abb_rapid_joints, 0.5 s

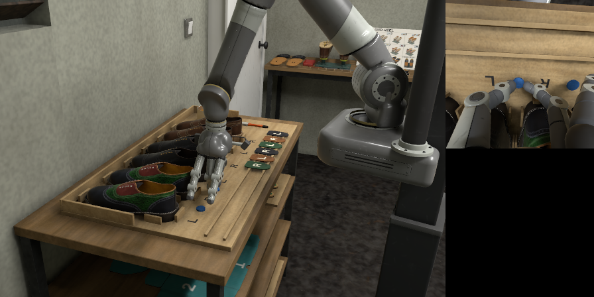R joints -27 35 -6 124 5 24 -96, 462 156 42, 0 0 -100, -20 98 0, 14, tips 0 -20 176, 30 124 158, 0 17 178, -30 125 157. Torso joints 852. Base. Camera -135 1151 641, 46 -80 -39, -86 -50 2
MoveAbsJ [-26.6,35.2,-6.2,124.2,4.5,24.5,-96.1], vmax, fine, tool0;
g_MoveTo 13.7;
Set_thumb [0.0,-19.6,175.8];
Set_index [30.3,123.8,157.9];
Set_middle [0.0,17.3,178.2];
Set_ring [-30.3,124.5,156.7];
Set_torso [852.0];
Set_base [0.0,0.0,0.0];

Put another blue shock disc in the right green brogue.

MoveAbsJ [-26.6,35.1,-6.2,124.4,4.5,24.3,-96.1], vmax, fine, tool0;
g_MoveTo 0.0;
Set_thumb [0.0,-11.8,175.8];
Set_index [30.3,124.5,157.4];
Set_middle [0.0,8.1,178.4];
Set_ring [-30.3,124.2,157.2];
Set_base [-0.1,0.0,0.0];
